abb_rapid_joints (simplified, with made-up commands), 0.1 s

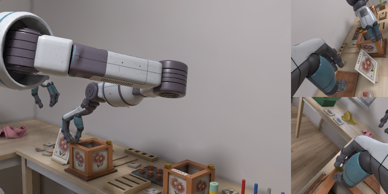R joints 84 47 -100 120 86 -42 -24, 458 -11 152, -1 1 -100, -4 100 1, 12, tips 21 43 153, 34 75 154, 8 75 154. L joints 117 71 -127 114 122 -30 -47, 569 255 265, 7 -16 -99, -41 89 -17, 36, tips 22 -30 153, 34 -87 155, 9 -86 154. Torso joints 562. Base. Camera -804 -1088 652, 86 48 -18, 49 -87 2
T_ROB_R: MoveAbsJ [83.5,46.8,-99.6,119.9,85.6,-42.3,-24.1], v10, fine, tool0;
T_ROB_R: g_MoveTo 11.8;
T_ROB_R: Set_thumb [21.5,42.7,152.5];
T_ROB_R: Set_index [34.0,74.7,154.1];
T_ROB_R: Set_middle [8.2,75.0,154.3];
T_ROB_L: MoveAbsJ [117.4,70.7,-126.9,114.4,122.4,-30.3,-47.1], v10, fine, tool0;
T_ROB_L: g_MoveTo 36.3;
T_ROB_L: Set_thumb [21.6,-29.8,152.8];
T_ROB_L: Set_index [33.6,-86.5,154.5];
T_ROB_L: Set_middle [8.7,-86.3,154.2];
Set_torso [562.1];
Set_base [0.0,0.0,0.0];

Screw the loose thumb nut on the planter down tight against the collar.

T_ROB_R: MoveAbsJ [75.3,49.3,-91.6,125.3,64.9,-45.1,2.6], v400, fine, tool0;
T_ROB_R: g_MoveTo 0.3;
T_ROB_R: Set_thumb [24.5,66.2,143.5];
T_ROB_R: Set_index [31.8,62.7,150.0];
T_ROB_R: Set_middle [8.2,63.6,149.4];
T_ROB_L: MoveAbsJ [117.9,70.9,-126.9,114.6,122.1,-30.5,-46.7], v30, fine, tool0;
T_ROB_L: g_MoveTo 36.4;
T_ROB_L: Set_thumb [21.7,-29.9,153.0];
T_ROB_L: Set_index [33.6,-85.9,154.6];
T_ROB_L: Set_middle [8.7,-86.5,154.3];
Set_torso [560.8];
